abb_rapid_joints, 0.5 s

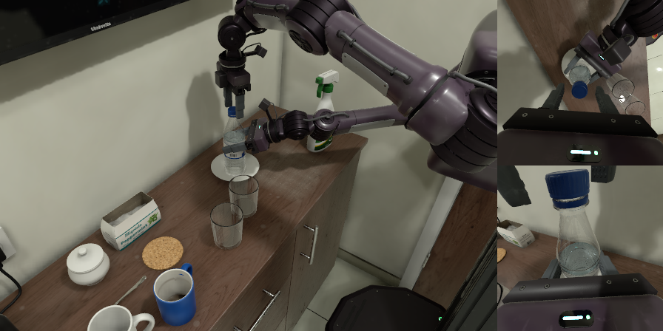R joints 29 9 -53 79 6 -29 -150, 654 91 105, 82 44 -37, 47 -88 0, 60. L joints 112 -3 -136 48 -67 47 -155, 639 82 224, 0 0 -100, -90 44 0, 60. Torso joints 747. Camera 75 795 757, 45 -63 -63, -81 -58 0
T_ROB_R: MoveAbsJ [29.0,9.0,-52.6,79.2,6.4,-29.2,-150.2], vmax, fine, tool0;
T_ROB_R: g_MoveTo 59.9;
T_ROB_L: MoveAbsJ [112.1,-2.8,-136.2,48.4,-67.4,46.8,-154.7], vmax, fine, tool0;
T_ROB_L: g_MoveTo 60.2;
Set_torso [747.3];

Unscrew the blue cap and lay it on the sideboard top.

T_ROB_R: MoveAbsJ [29.0,9.0,-52.7,79.3,6.4,-29.3,-150.2], vmax, fine, tool0;
T_ROB_R: g_MoveTo 49.9;
T_ROB_L: MoveAbsJ [111.8,-2.6,-136.0,48.6,-67.2,46.4,-154.5], vmax, fine, tool0;
